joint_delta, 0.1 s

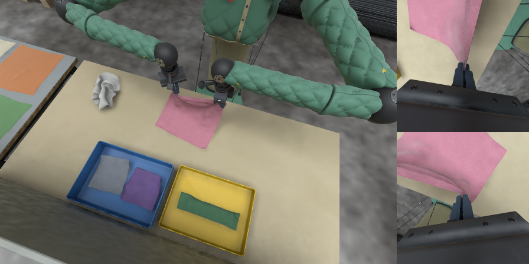R joints 69 54 -81 136 76 -87 -135, 523 -153 137, 0 11 -99, 58 -81 -9, 3. L joints 85 37 -97 131 80 -94 4, 525 74 144, 0 15 -99, -100 1 0, 2. Torso joints 719. Base. Camera 988 84 847, -39 -9 -92, -31 95 4

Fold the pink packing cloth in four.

R500498497495496499487497 L499499500491499502492500 B500500500
